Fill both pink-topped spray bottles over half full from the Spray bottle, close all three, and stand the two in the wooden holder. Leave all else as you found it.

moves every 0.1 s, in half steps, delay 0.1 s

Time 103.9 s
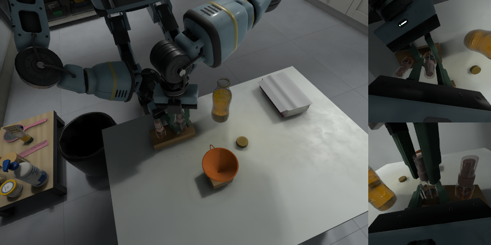C554 R488630336555521419417500444032e399576353 L485621338500600500599500487034e545552385

L500500500498498499482
hold
L500500500500500500500
hold
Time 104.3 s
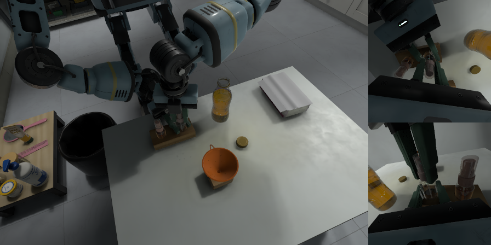C554 R488630336555521419417500444032e399576353 L485621338500600500599500488023e545552385

hold
L500500500500472500500
L500500500500428500490
L500500500500402500500
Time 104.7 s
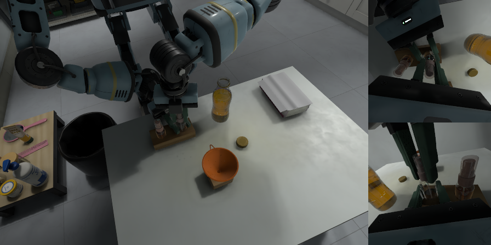C554 R488630336555521419417500444032e399576353 L485621338500600500599500513023e545553386

L502500501501394498500e498516506
L502500501501392498500
L502500501501392498500
L502500501501392498500
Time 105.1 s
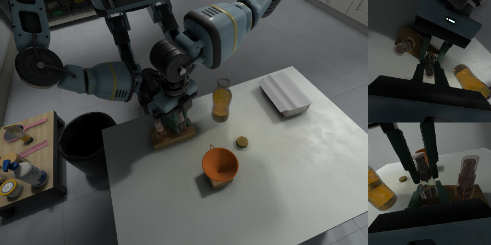C554 R489630336555521419418500443032e399576353 L485621338499600500560501580023e544558388

L502500501501394498500
L502500501501394498500e494518508
L502500501501392498500
L500500503501392498500
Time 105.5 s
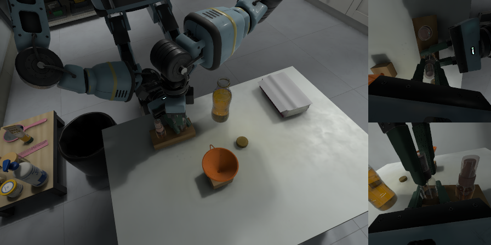C554 R489630336555521419418500443032e399576353 L485621338499600499483501599023e543563390

L500500503502394497500
L500500503504394498500
L500500503503392500500e487522510
L500500503503392500500
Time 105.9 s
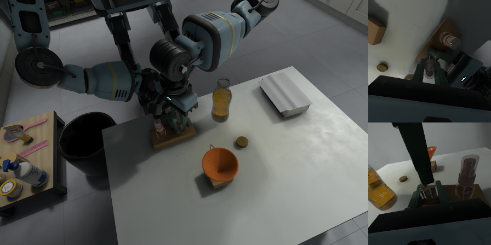C554 R489630336555521419418500443032e399576353 L485621338499600499423500564023e541567392

L499500504503394500500
L498498503503422500500
L498494503501464498500
L499494502
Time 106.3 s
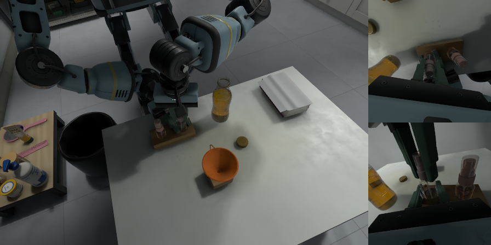C554 R488630336555520419418500443032e399576353 L486620338500600499400500503023e538572395

L499496502
hold
hold
R500500500500500500500
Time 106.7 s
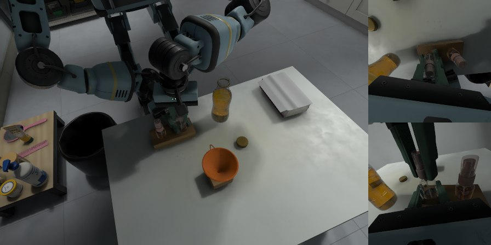C554 R488630336555520419418500443032e399576353 L486620338500600499400500503023e538572395

hold
hold
hold
hold
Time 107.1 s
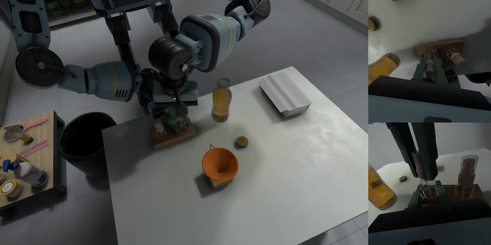C554 R488630336555520419418500443032e399576353 L485620338500600500400500503023e538572395

R501500498500500500524 L500482500
R499500502 L498460499
R490496513502500501500 L500434497
R481494525 L500418497e517450471
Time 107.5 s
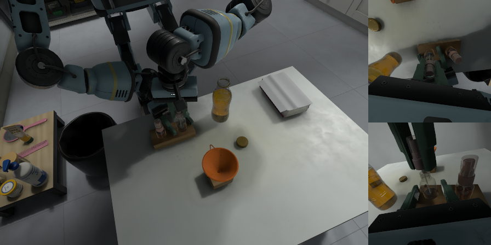C554 R487629337555521419417499444056e398576353 L485612338500600499400500504023e538570393

R474488538505500504500 L506410495499502502500e536424462
R471476541511500506500 L518414493499504504500e547420468
R484452521520500513500 L549444492500510510500e562448497
R502430497528502519500 L578476489496516515500e577480528
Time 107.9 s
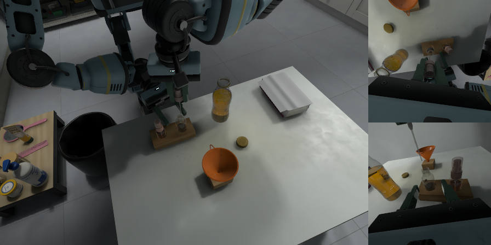C554 R482624344554531421417500444056e393574351 L490595337497600498400497508023e549555388

R516418482533500523500 L595502487494518518500
R519418475536500522500 L597516488495518519500
R520420470536500522500e512424454 L597522488497518518500
R519426475531500521500e519424459 L597522488497518518500
